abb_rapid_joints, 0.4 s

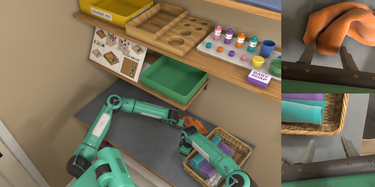R joints 132 30 -125 110 -59 70 -33, 520 -132 133, -1 0 -100, -100 -10 1, 60. L joints 105 16 -116 80 -96 60 -107, 749 57 25, 42 0 -91, 9 -99 4, 57. Torso joints 492. Base. Camera -167 -389 1362, 54 45 -71, 61 -79 -4
T_ROB_R: MoveAbsJ [131.6,30.3,-124.7,109.9,-58.6,70.5,-32.5], vmax, fine, tool0;
T_ROB_R: g_MoveTo 60.3;
T_ROB_L: MoveAbsJ [104.9,16.3,-115.8,79.7,-95.7,60.3,-106.9], vmax, fine, tool0;
T_ROB_L: g_MoveTo 57.4;
Set_torso [491.9];
Set_base [0.0,0.0,0.0];

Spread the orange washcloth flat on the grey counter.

T_ROB_L: MoveAbsJ [104.9,16.2,-115.7,79.7,-95.7,60.3,-106.9], vmax, fine, tool0;
T_ROB_L: g_MoveTo 45.4;
Set_base [0.0,-0.1,0.0];
